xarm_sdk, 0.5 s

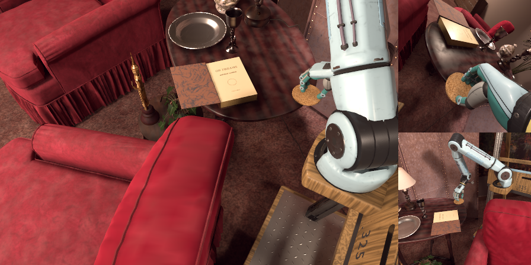R 407 -408 634, 8 -1 -100, 99 -8 8, 40, tips 15 19 124, 21 74 125, 4 74 125, -12 74 122, -28 77 109. Camera 341 369 1413, 33 -47 -82, -86 -51 -6
arm.set_servo_cartesian([407.3, -408.4, 633.7, 175.4, 0.2, 85.4])
arm.set_gripper_position(352)
arm.move_thumb(14.7, 19.4, 124.5)
arm.move_index(21.0, 74.1, 125.2)
arm.move_middle(4.1, 74.3, 125.1)
arm.move_ring(-12.4, 74.5, 121.8)
arm.move_little(-27.9, 76.7, 109.2)

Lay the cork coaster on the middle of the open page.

arm.set_servo_cartesian([376.2, -405.8, 618.7, 152.9, 0.1, 84.8])
arm.set_gripper_position(350)
arm.move_thumb(14.6, 18.8, 124.4)
arm.move_index(20.9, 74.5, 125.1)
arm.move_middle(4.1, 74.5, 125.1)
